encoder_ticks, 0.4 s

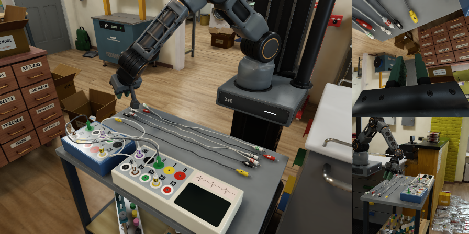R joints 29 42 91 -52 50 -67, 470 -358 974, -17 -59 -78, 96 -28 0, 21. Torso joints 558. Base. Camera 1004 283 1372, -69 -50 -53, -59 81 1
2379,2531,3086,1457,2619,1284,21,558,0,0,2048

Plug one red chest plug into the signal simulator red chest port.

2371,2556,3253,1056,2599,1617,21,558,0,0,2048
